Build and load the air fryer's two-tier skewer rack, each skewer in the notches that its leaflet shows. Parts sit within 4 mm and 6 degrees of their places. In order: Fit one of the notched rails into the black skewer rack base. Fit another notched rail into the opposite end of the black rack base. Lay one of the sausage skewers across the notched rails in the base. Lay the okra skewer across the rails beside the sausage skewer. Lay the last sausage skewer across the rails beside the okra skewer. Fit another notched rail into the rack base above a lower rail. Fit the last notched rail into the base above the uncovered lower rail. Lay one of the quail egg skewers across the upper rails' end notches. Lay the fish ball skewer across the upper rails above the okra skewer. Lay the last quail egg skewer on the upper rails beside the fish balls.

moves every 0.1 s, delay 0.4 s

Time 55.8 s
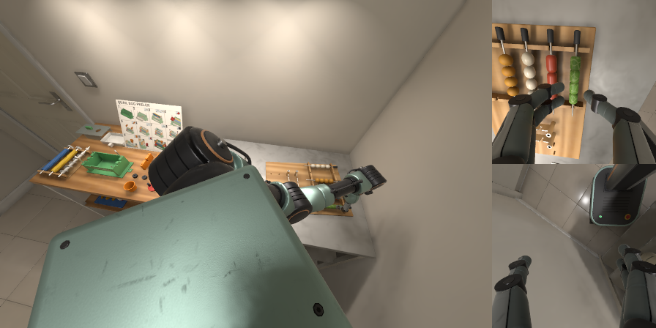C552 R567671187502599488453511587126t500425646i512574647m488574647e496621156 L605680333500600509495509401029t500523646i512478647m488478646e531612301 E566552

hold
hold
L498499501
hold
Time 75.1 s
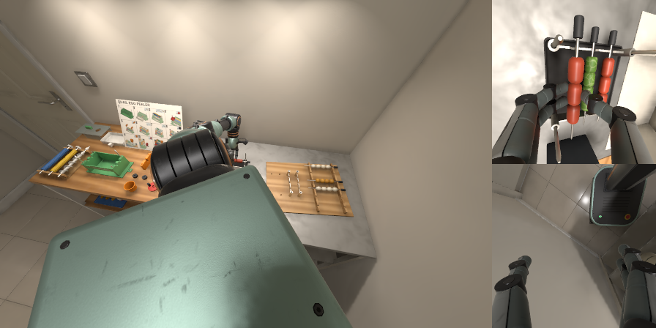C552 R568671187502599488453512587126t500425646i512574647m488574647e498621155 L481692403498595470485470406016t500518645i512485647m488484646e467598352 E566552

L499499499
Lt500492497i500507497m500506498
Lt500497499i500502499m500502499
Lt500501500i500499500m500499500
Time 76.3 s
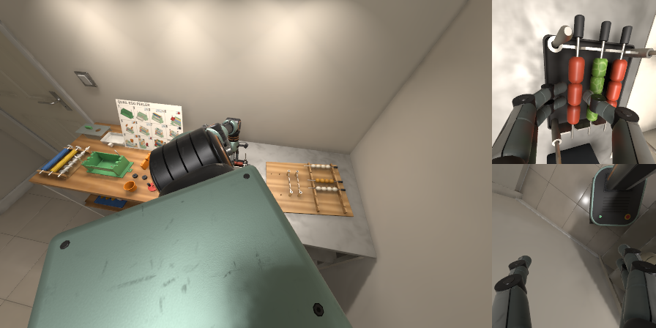C552 R568671187502599488453512587126t500425646i512574647m488574647e498621156 L481694403497596471485471406024t500521646i512481647m488481646e470599352 E566552

L500490502
L499480504
L499467503
L500457500500501499500t500495500i500505500m500504500
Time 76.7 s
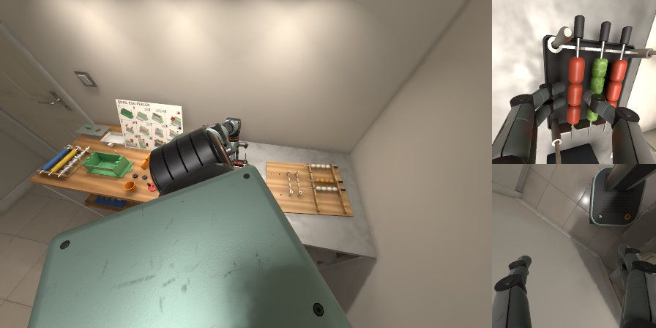C552 R568671187502599488453512587126t500425646i512574647m488574647e498621156 L481694403497596471485471406025t500522646i512479647m488480647e470599352 E566552

L506454496500504498500t500497499i500503499m500502500
L515457492499507497500t500493498i500506498m500505499
L525470488499512495500t500499500i500502500m500501500
L531486485499515493500t500496499i500504499m500503499
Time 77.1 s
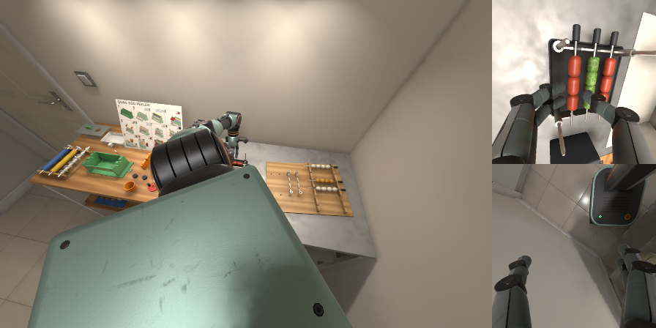C552 R568671187502599488453512587126t500425646i512574647m488574647e498621156 L481679405497596472483472406022t500520646i512481647m488482647e458593353 E566552

L535495485499517492500t500500501i500500501m500501501
L535499485500518493500t500498499i500502499m500502499
L534500485500517493500t500502501i500499501m500499501
L533500485500517493500t500501500m500499500
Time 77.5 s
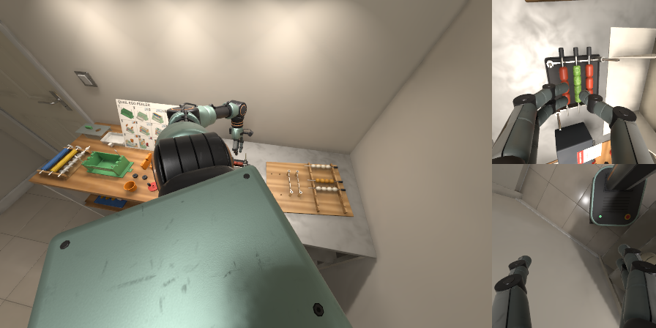C552 R568671187502599488453512587126t500425646i512574647m488574647e498621156 L493668400499596471463473411014t500516645i512485646m488484646e451584356 E566552

L534499485500517492500t500501501m500499501
L534499485500517492500
L534500485500517493500
L534500485500517493500
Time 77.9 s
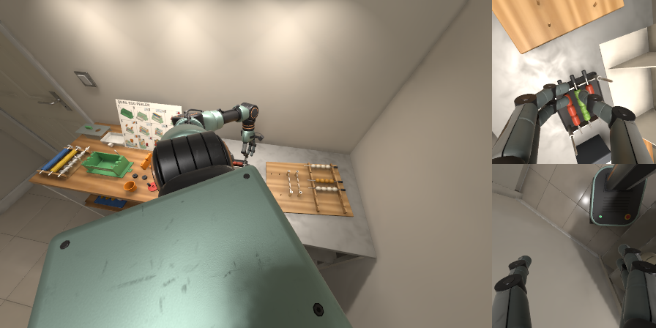C552 R568671187502599488453512587126t500425646i512574647m488574647e498621156 L506669395501596471441477422015t500516645i512484647m488485646e455591354 E566552

L534500485500517493500
L533500485500517493500
L533499485500517493500
L534499485500517493500
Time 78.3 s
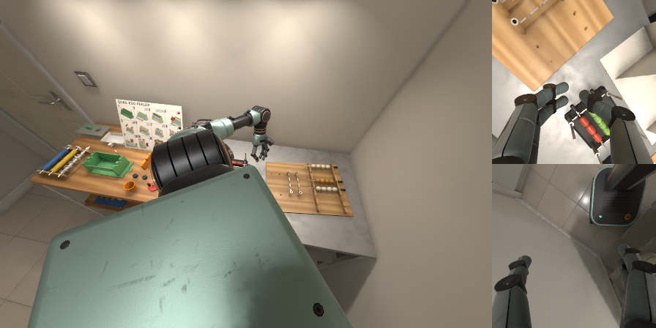C552 R568671187502599488453512587126t500425646i512574647m488574647e497621156 L521669389504595470421485441015t500516645i512484647m488484647e463599351 E566552

L533500485500517493500
L534501484500517493500
L534504485500517493500
L533507485500517493500
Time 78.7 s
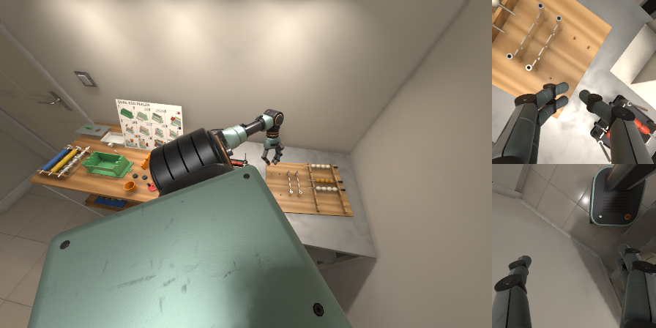C552 R568671187502599488453512587126t500425646i512574647m488574647e497621156 L536670383506595468407494463015t500516645i512484647m488484647e474605348 E566552

L530513486500515493500
L526519488501513494500
L515519493501508497500
L505515497
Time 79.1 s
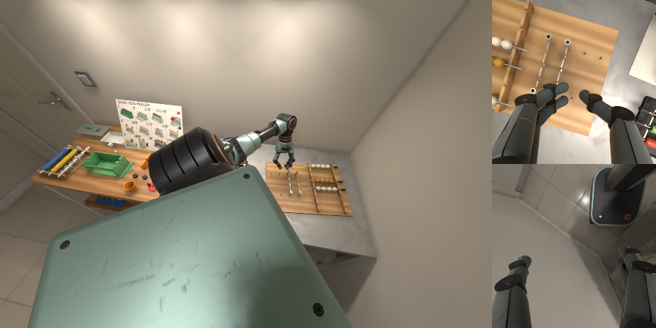C552 R568671187502599488453512587126t500425646i512574647m488574647e497621156 L551672377508594466401504489015t500516645i512484647m488484647e488609343 E566552

L500508499
hold
hold
hold
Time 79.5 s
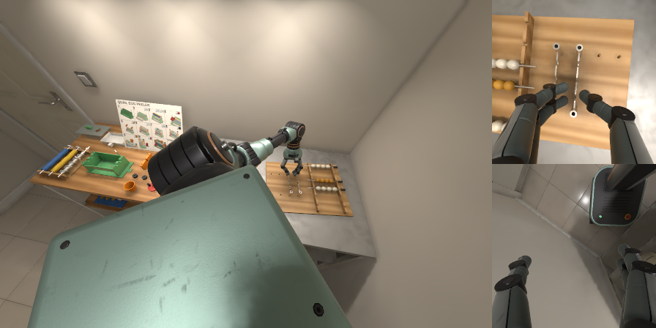C552 R568671187502599488453512587126t500425646i512574647m488574647e497621156 L558680374508593465400509502015t500516645i512484647m488484647e497610340 E566552

L499507499
L499516500500501499500
L499521500
L499521500t500496500i500505500m500505500
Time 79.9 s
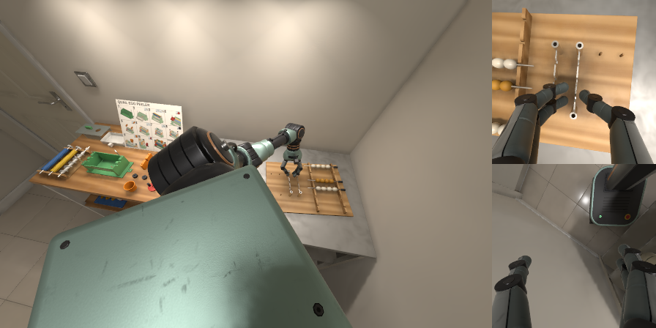C552 R568671187502599488453512587126t500425646i512574647m488574647e497621156 L559681374508593465400509502015t500516645i512484647m488484647e498610340 E566552

L499517500t500495500i500506500m500506500
L499513499t500495500
L500507498t500495500i500506500m500506500
Lt500495500i500506500m500506500
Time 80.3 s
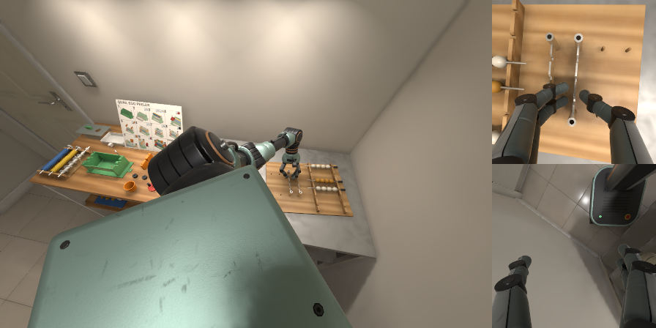C552 R568671187502599488453512587126t500425646i512574647m488574647e497621156 L558690374509593465401510502012t500515646i512486647m488486647e502609339 E566552

Lt500495500i500506500m500506500
L499498500t500499499i500502499m500502499
Lt500495497i500504497m500504497
Lt500491495i500507496m500507496
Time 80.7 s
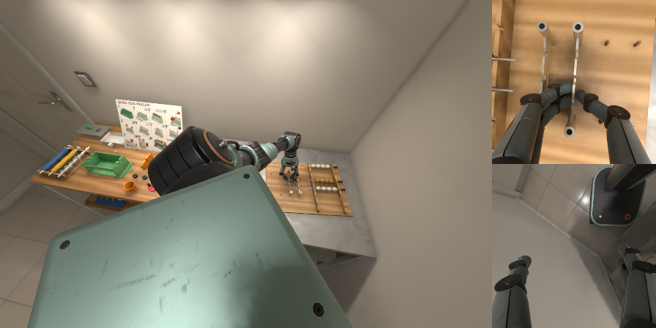C552 R568671187502599488453512587126t500425646i512574647m488574647e497621156 L558693374509593465401510503001t500510646i512491647m488491647e505608339 E566552

Lt500489495i500508496m500508496
hold
hold
hold
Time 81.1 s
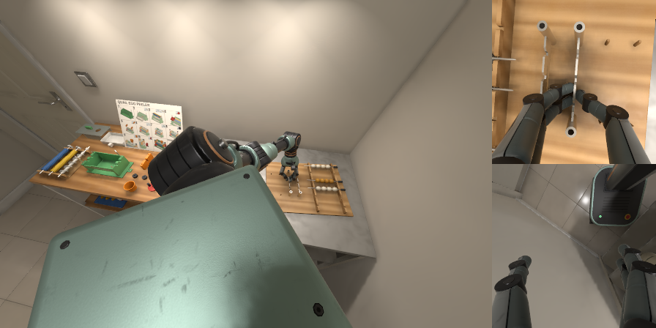C552 R568671187502599488453512587126t500425646i512574647m488574647e497621156 L558693374509593465401510502000t500509645i512493647m488493647e505608339 E566552

hold
L498498500
hold
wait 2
L499493500
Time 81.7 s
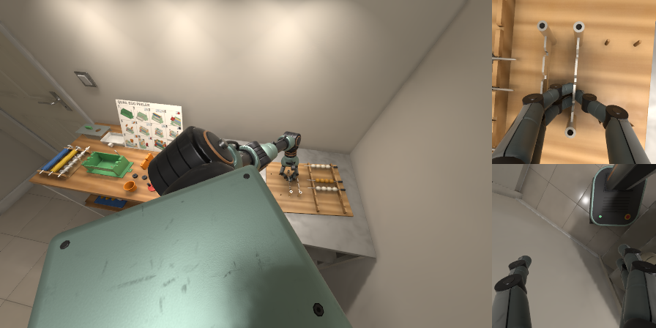C552 R568671187502599488453512587126t500425646i512574647m488574647e497621156 L558693374509593465401510502000t500508645i512493646m488493647e505608339 E566552

L499488500
L499485499
L499483499
L499475498
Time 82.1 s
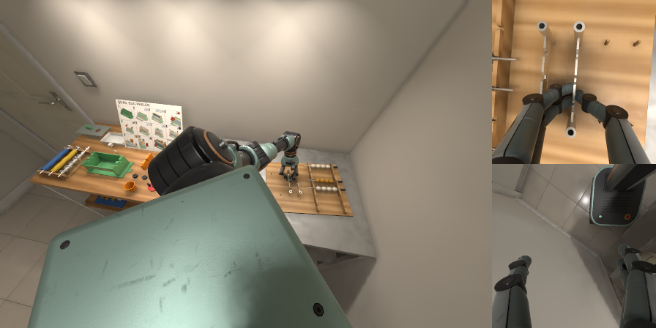C552 R568671187502599488453512587126t500425646i512574647m488574647e497621156 L558693374509593465401510502000t500508645i512493646m488493647e504609339 E566552

L497466499
L489461502
L478460505
L465470509499501500500
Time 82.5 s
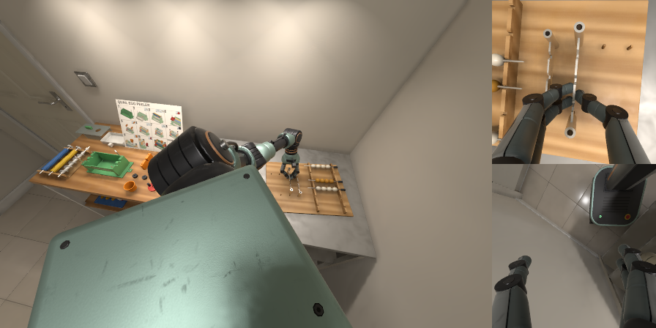C552 R568671187502599488453512587126t500425646i512574647m488574647e497621156 L558686374509593465401510502000t500508645i512493646m488493646e499610339 E566552

L455483513499502500500
L450492515500502500500
L450497514500502500500
L451499514499502500500
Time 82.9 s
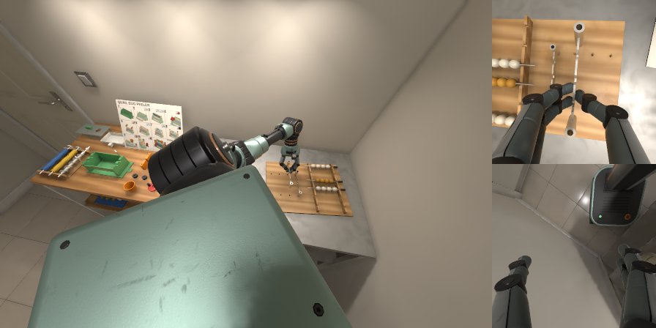C552 R568671187502599488453511587126t500425646i512574647m488574647e497621156 L552670376509594466401510503000t500508645i512493646m488493646e485609344 E566552

L449499514
L450499514500501500500
L449499514500502500500
L449499514500502500500
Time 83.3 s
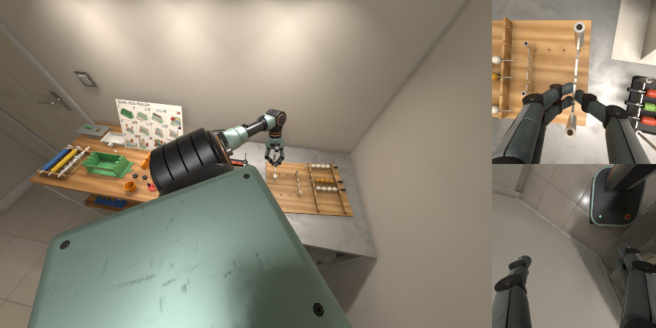C552 R568671187502599488453512587126t500425646i512574647m488574647e498621156 L530667383507594466401510506000t500508645i512493646m488493646e466601350 E566552

L449499514500502500500
L449498514500502500500
L451499514500502501500
L450499514500502501500
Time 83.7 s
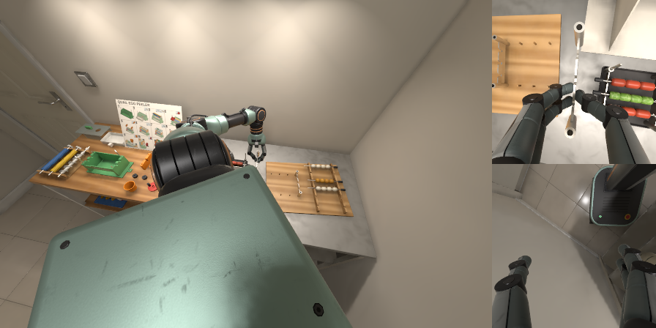C552 R568671187502599488453512587126t500425646i512574647m488574647e498621156 L509668389507593465401510508000t500508645i512493646m488493646e452587354 E566552

L451499513
L453498513500502500500
L459498511
L470499508
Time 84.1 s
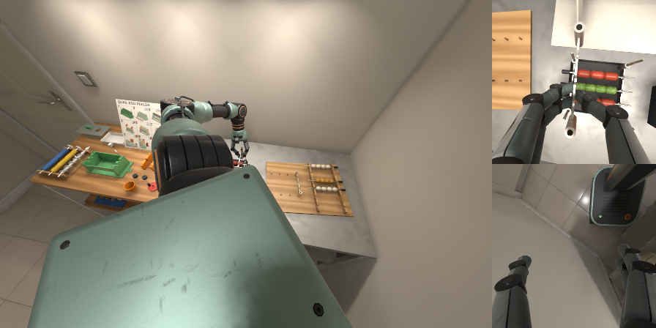C552 R568671187502599488453512587126t500425646i512574647m488574647e498621156 L484668397505593465401510511000t500508645i512493646m488493646e446575357 E566552

L481499504500501501500
L491499501
hold
hold
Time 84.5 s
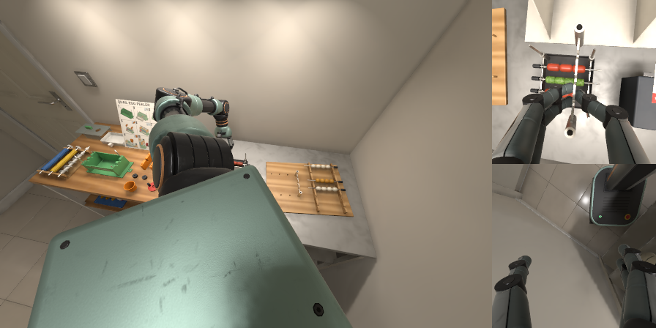C552 R568671187502599488453512587126t500425646i512574647m488574647e498621155 L467668402505593465401510513000t500508645i512493646m488493646e445572357 E566552

hold
L500498499
hold
L500498498
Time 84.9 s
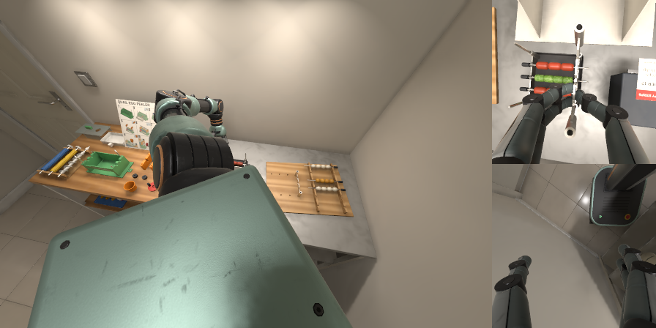C552 R568671187502599488453512587126t500425646i512574647m488574647e498621155 L464668403504593464401510514000t500508645i512493646m488493646e444573357 E566552

hold
hold
hold
L500503500
L501509499498499502500
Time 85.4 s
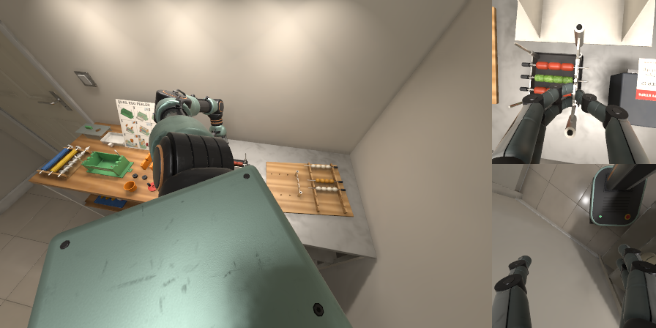C552 R568671187502599488453512587126t500425646i512574647m488574647e498621155 L464668403504593464401510514000t500508645i512493646m488493646e444572357 E566552

L502511498
L502509498
L500508499
L500510499
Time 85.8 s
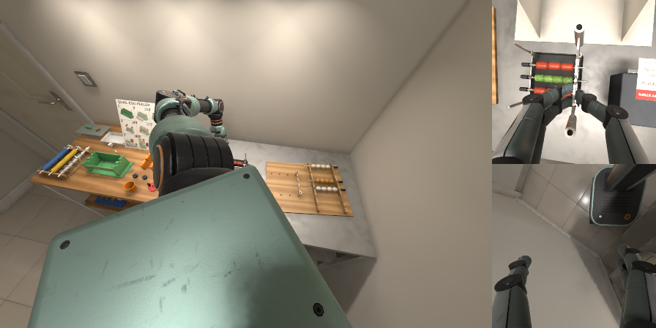C552 R568671187502599488453512587126t500425646i512574647m488574647e498621156 L464669403504593464401509513000t500508645i512493646m488493646e446578356 E566552

L499517499
L499523499
L501521499
L501515498
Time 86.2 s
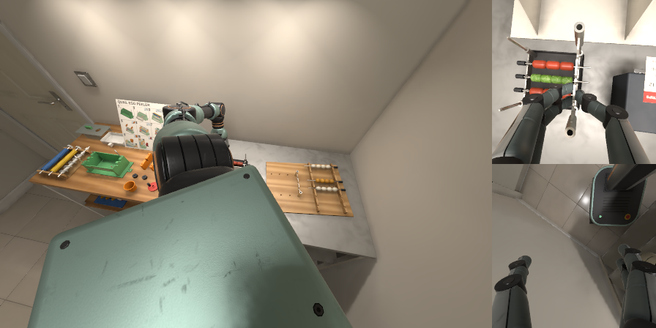C552 R568671187502599488453512587126t500425646i512574647m488574647e498621156 L464675403503593463401508513000t500508645i512493646m488493646e450585355 E566552

L500507499
hold
hold
hold
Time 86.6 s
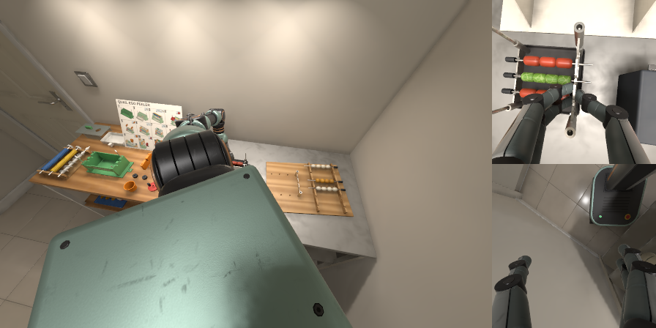C552 R568671187502599488453512587126t500425646i512574647m488574647e498621155 L464683403503593462401509513000t500508645i512493646m488493646e459593354 E566552

hold
hold
L500499498t500495498i500503499m500504499
Lt500499500i500501500m500501500
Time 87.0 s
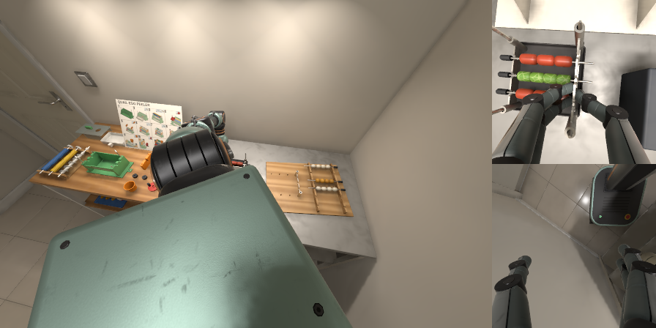C552 R568671187502599488453512587126t500425646i512574647m488574647e498621156 L464685403503593463401508513000t500508645i512493646m488493646e461593354 E566552

L500499499t500502500i500498500m500498500
Lt500503500i500497500m500497500
Lt500504499i500496499m500496499
Lt500504500i500496500m500496500
Li500496500m500496500
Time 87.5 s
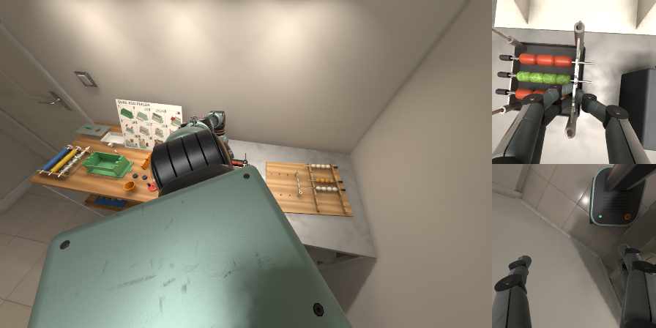C552 R568671187502599488453512587126t500425646i512574647m488574647e498621156 L464685403503593463401508513000t500509645i512492647m488492647e461593354 E566552

hold
hold
Lt500501500
L499494499t500503500i500498500m500498500
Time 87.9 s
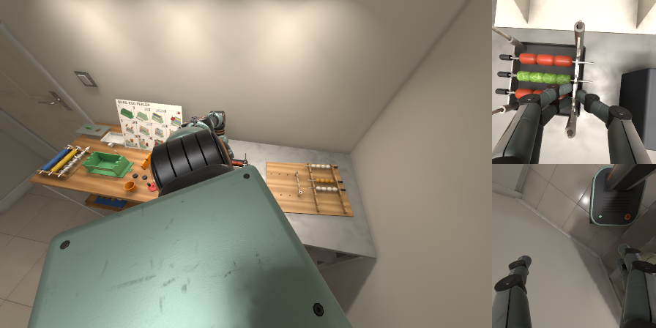C552 R568671187502599488453512587126t500425646i512574647m488574647e498621156 L464685403503593463401508513009t500514645i512488646m488488646e461593354 E566552

L499486499
L501476499501500499500
L505469497502500498500
L509468495502500498500
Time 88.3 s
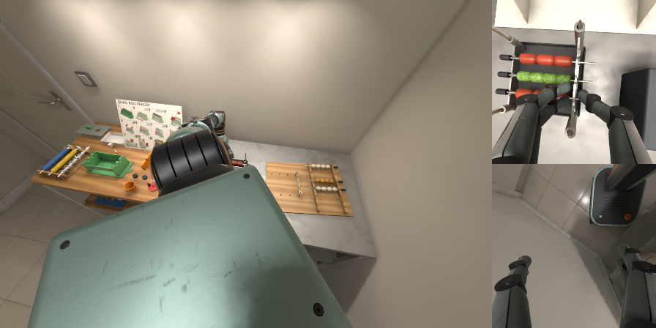C552 R568671187502599488453512587126t500425646i512574647m488574647e498621156 L464683403503593463401508513013t500515645i512486646m488486647e459593354 E566552

L524474491
L540483487501499499500
L548492485502498499500
L551497484502498499500
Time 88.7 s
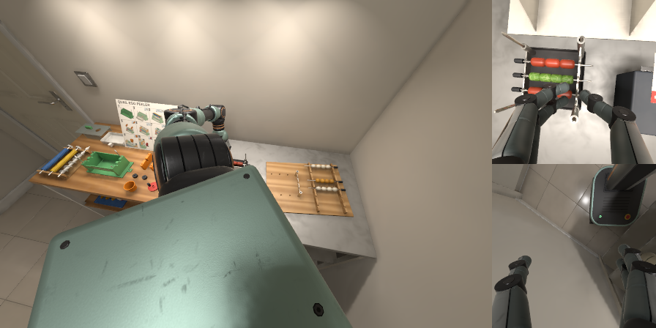C552 R568671187502599488453512587126t500425646i512574647m488574647e498621156 L466673402504594465401509513015t500517645i512485647m488485647e446580355 E566552

L550499485502498499500
L549499485502498499500
L549500485502498499500
L549500485
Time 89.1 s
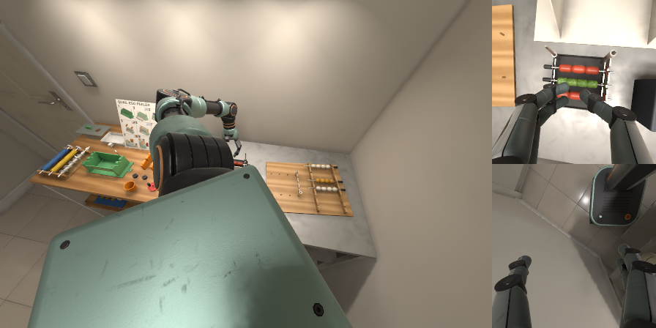C552 R568671187502599488453512587126t500425646i512574647m488574647e497621156 L488669396505595468401509511015t500517645i512485647m488485647e445574357 E566552

L549500485502499500500
L549500485502498500500
L549500485502498499500
L548500485502499499500
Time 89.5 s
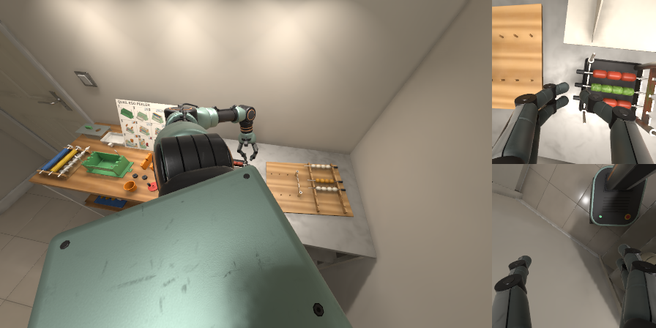C552 R568671187502599488453512587126t500425646i512574647m488574647e498621156 L508669391507595470401510509015t500517645i512485647m488485647e452588354 E566552

L548500484502499500500
L548500484503498500500
L548500485
L548500485502498499500
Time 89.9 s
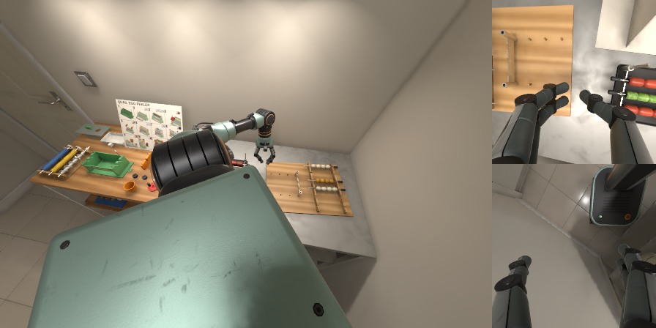C552 R568671187502599488453512587126t500425646i512574647m488574647e497621156 L529670385508596473401510507015t500517645i512485647m488485647e465602349 E566552

L550503484502498499500
L548507484502499500500
L539514487502499500500
L529520490502499499500
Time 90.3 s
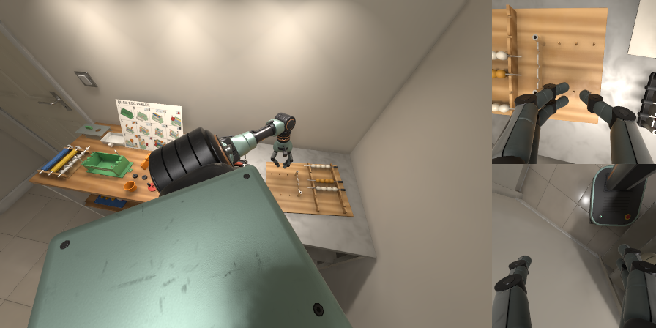C552 R568671187502599488453512587126t500425646i512574647m488574647e497621156 L551670379509597476401510505015t500517645i512485647m488485647e484610343 E566552

L517519494
L505514498
L499508500
L498502499501500500500
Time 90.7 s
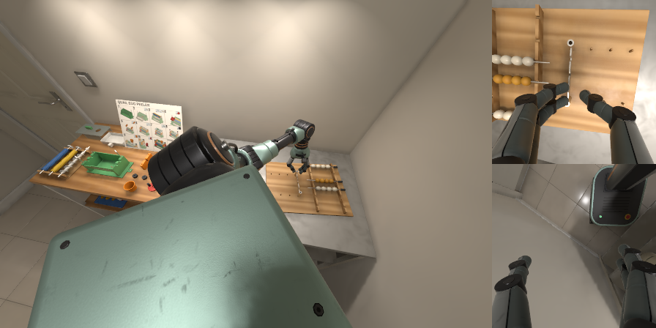C552 R568671187502599488453512587126t500425646i512574647m488574647e497621156 L569678373509597478401510503015t500517645i512485647m488485647e501612336 E566552

hold
hold
L500508499
L499516500
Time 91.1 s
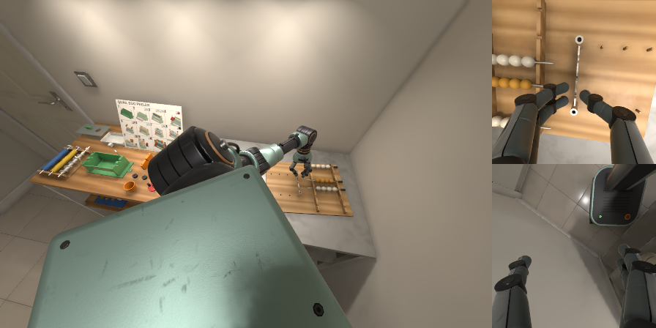C552 R568671187502599488453512587126t500425646i512574647m488574647e497621156 L570681373509597479401510503015t500517645i512485647m488485647e504612335 E566552

L499520499
L499521499t500496500i500504500m500504500
L499518500i500505500m500505500
L499513500t500496500m500505500
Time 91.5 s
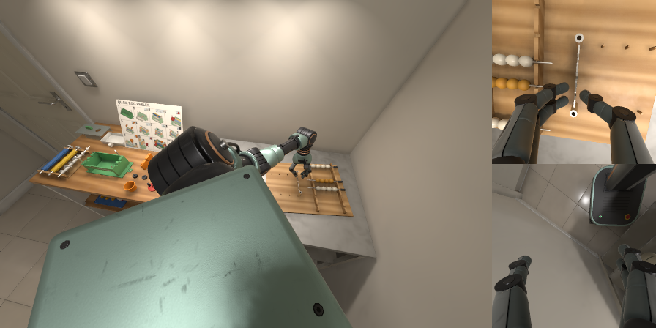C552 R568671187502599488453512587126t500425646i512574647m488574647e497621156 L570684373509597479401510503015t500517645i512485647m488485647e506611335 E566552

L500506499t500496500i500505500m500505500
Lt500496500i500505500m500505500
Lt500496500i500505500m500505500
Lt500496500i500505500m500505500
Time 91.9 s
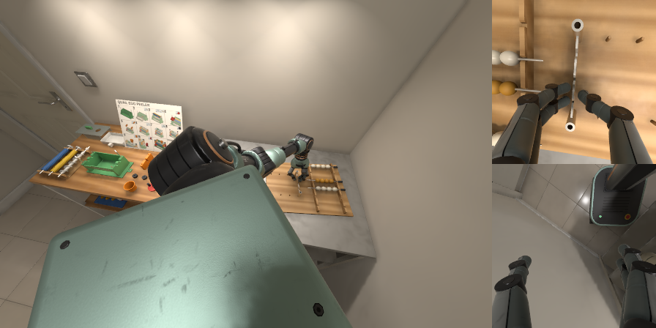C552 R568671187502599488453512587126t500425646i512574647m488574647e497621156 L570693373509597479401510503007t500513645i512489647m488489647e509610334 E566552

Lt500499499i500501499m500502499
Lt500495498i500504498m500504498
Lt500491495i500507496m500507496
Lt500490495i500508496m500508496
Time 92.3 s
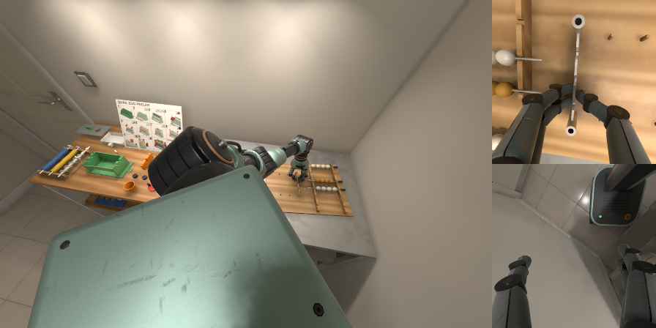C552 R568671187502599488453512587126t500425646i512574647m488574647e497621156 L570693373509597479401510504000t500510646i512493647m488493647e510610334 E566552

L499498499m500508496
Li500508497
L499495500t500491496
L499491500m500508497
L499487499
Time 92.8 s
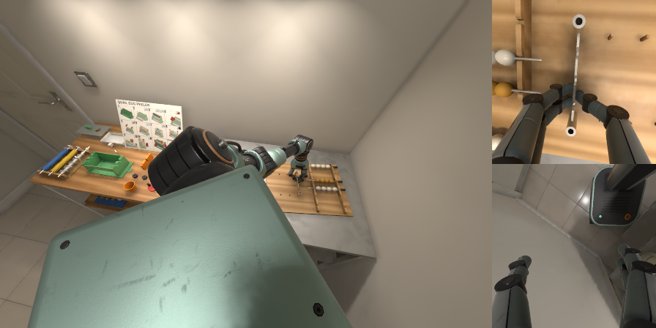C552 R568671187502599488453512587126t500425646i512574647m488574647e497621156 L570693373509597479401510504000t500509645i512493646m488493646e510610334 E566552

L499485499
L499478499
L499468499
L493461501
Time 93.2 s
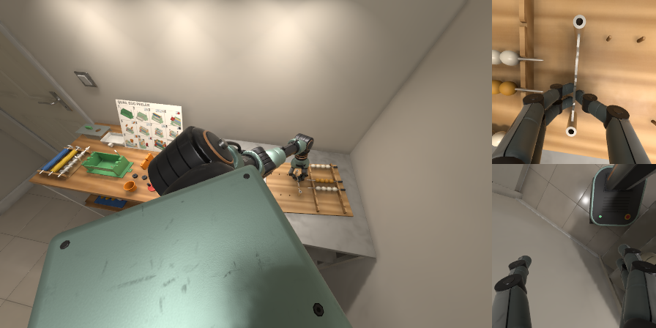C552 R568671187502599488453512587126t500425646i512574647m488574647e497621156 L570691373509597479401510504000t500509645i512493646m488494646e508611334 E566552

L482458505
L469465509499501500500
L457477513499502500500
L451490515499503500500
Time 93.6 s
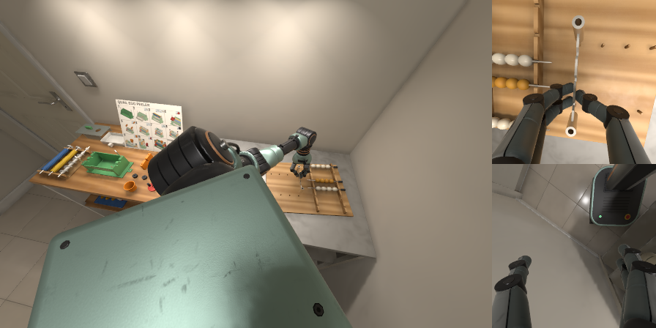C552 R568671187502599488453512587126t500425646i512574647m488574647e497621156 L569678374509597479401510504000t500509645i512493646m488494646e502612336 E566552

L449496516
L449499516500502500500
L450499515500503500500
L451499515
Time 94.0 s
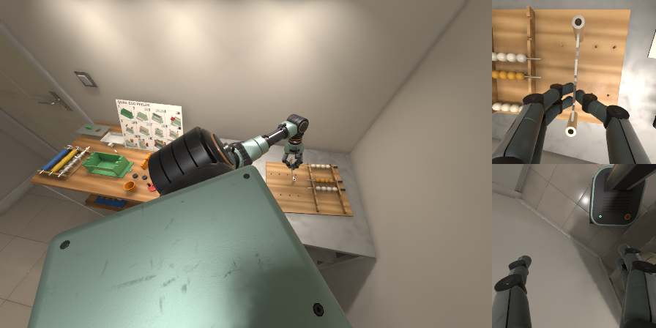C552 R568671187502599488453512587126t500425646i512574647m488574647e497621156 L552668379509597479401510506000t500509645i512493646m488494646e484610343 E566552

L449499515500502500500
L449499515499503500500
L449498515499503500500
L452498514500502500500
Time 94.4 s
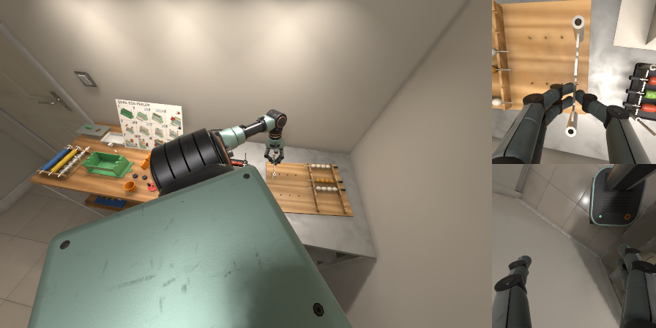C552 R568671187502599488453512587126t500425646i512574647m488574647e497621156 L530668386508597479401510509000t500509645i512493646m488494646e464601349 E566552

L456499513
L465499510500501500500
L477498507500502500500
L486498504
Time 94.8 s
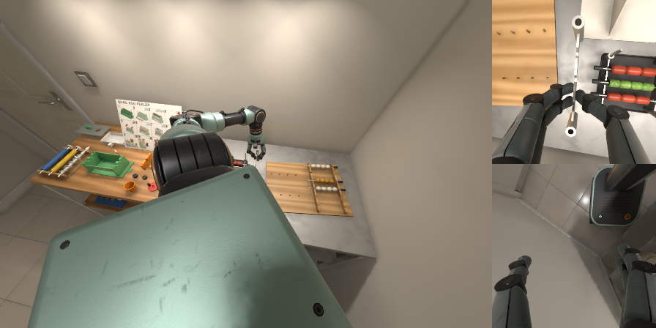C552 R568671187502599488453512587126t500425646i512574647m488574647e498621156 L506668394507597478401510513000t500509645i512493646m488494646e449584355 E566552

L493498501
hold
hold
hold
